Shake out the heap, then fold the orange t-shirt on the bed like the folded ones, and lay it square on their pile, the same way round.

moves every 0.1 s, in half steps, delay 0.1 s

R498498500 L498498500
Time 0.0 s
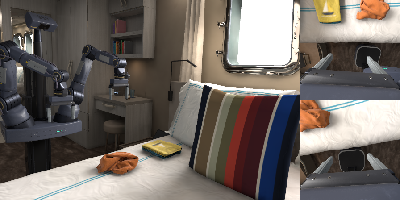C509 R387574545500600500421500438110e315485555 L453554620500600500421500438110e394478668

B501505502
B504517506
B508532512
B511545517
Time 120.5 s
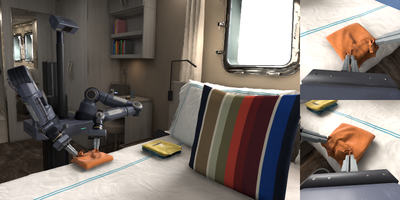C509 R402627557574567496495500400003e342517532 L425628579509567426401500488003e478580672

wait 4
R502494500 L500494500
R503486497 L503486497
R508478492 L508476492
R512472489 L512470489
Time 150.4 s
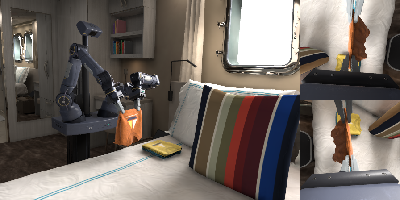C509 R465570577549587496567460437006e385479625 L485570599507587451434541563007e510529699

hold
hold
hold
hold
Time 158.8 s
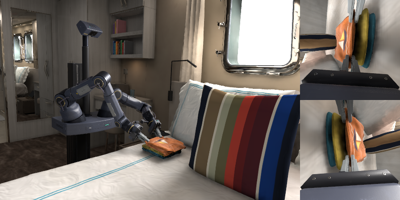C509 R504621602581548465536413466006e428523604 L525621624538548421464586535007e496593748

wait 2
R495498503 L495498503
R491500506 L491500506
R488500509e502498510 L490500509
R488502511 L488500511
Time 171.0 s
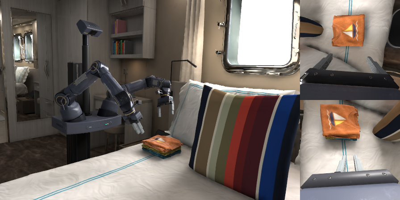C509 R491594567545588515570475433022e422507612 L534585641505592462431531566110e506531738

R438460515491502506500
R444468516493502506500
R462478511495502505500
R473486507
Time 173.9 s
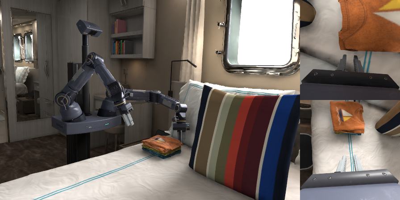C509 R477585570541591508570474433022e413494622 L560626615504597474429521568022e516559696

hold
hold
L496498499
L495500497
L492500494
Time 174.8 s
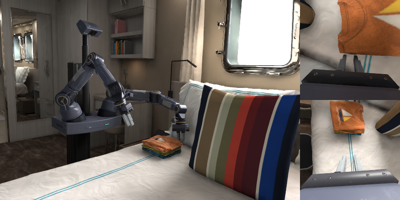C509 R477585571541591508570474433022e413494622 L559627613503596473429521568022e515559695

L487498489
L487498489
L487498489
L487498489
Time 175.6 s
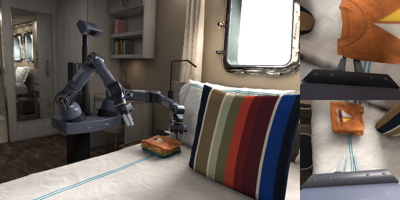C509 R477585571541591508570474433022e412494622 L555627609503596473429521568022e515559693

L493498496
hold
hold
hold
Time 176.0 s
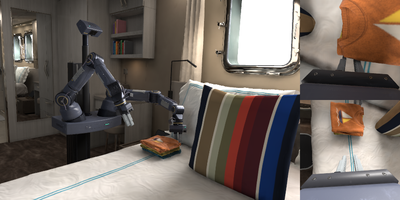C509 R477585571541591508570474433022e412494622 L553627608503596473429521568022e515559692

L506496507
L514492517
L521482526
L522476530e501496514
L513468528e502492518
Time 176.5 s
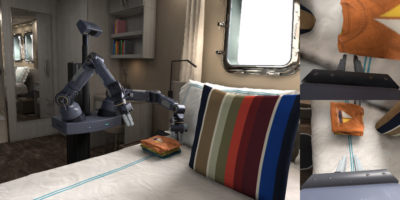C509 R477585571541591508570474433022e412494622 L556626611503596473429521568022e515558694

L504464524e501486522
L496454519
L493448520
L491442521
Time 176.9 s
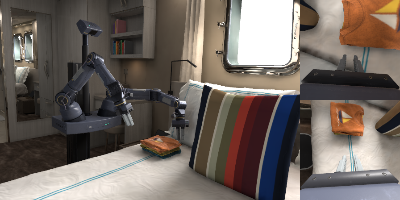C509 R477585571541591508570474433022e413494621 L558619616503596473429521568022e516555698

L486440520
L487448515
L491462513
L493480506
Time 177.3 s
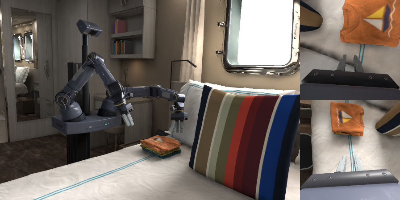C509 R477585571541591508570474433022e413494621 L556607620503596473429521568022e516547704

hold
hold
hold
R497496503498500500540 L493492506500500500540
R497496505498500500540 L484484512498500499540e500498518
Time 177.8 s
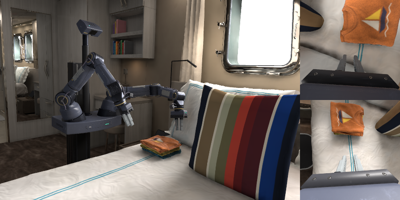C509 R477585571541591508570474433022e413494621 L556605620503596473429521568022e515546704

R496492509498502500540 L475474523496500499540e497492540
R495492512498502500540 L468468528496500499540
R494488516498500500540 L463460534496502499540
R494490516498500500540 L459458535494502499540
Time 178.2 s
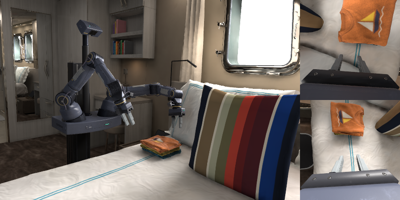C509 R477584572541591507570474433048e412493624 L552601624503596471429523567052e515543712

R494490516498500500540 L459458535494500499540
R496492515498500500540 L459458535493500498535e484474553
R495490514498502500536 L459458535494502499500e482480554
R493490514496502501500 L459460537494502499500e480478552
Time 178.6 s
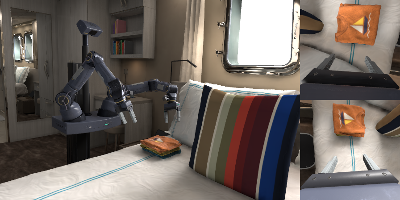C509 R476582575540591506570473433088e411491627 L544593631504594467430527566104e512537723

R493490514 L459460535496502499500e479478548
R495490514498500500500 L462462532496500499500
R497492511 L471472525496500499500
R496494509 L479482517
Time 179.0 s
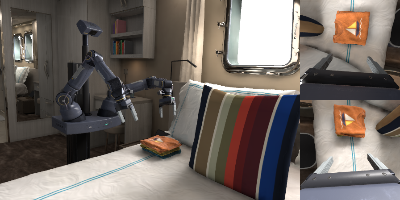C509 R475581578540592503569473433110e409490631 L536585638505593463431530566110e507532734

L487490507
hold
hold
hold
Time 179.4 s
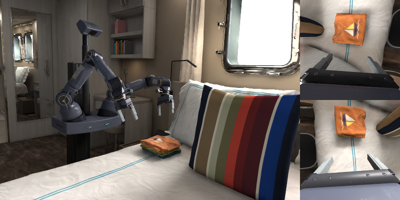C509 R475580579539592503569473433110e409489632 L534583641505592462431531565110e505530737

hold
hold
hold
hold
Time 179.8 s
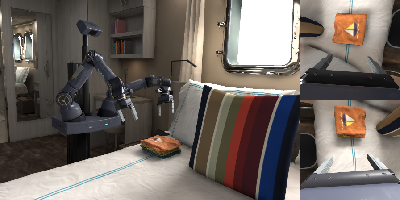C509 R475580579539592503569473433110e409489632 L534583641505592462431531566110e505530737

hold
hold
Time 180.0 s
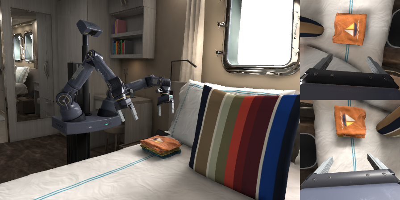C509 R475580579539592503569473433110e409489632 L534583641505592462431531566110e505530737

hold
hold
hold
hold
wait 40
done
